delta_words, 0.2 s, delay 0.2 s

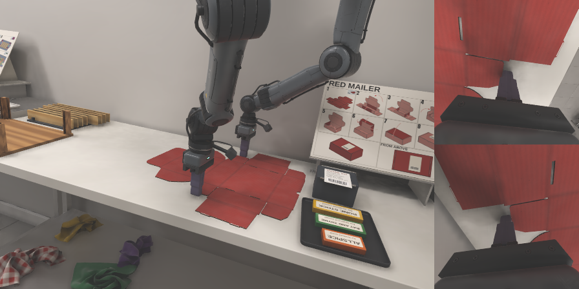R 154 385 1109, 0 100 0, -42 0 -91, 0. L -17 385 741, 0 100 0, -42 0 -91, 0. Base. Camera 398, 3 31 95, 99 -11 0

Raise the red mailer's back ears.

R left 2 up 19 near 7 tipaway 0 open 1 L right 4 up 19 away 6 tipaway 0 B500500500
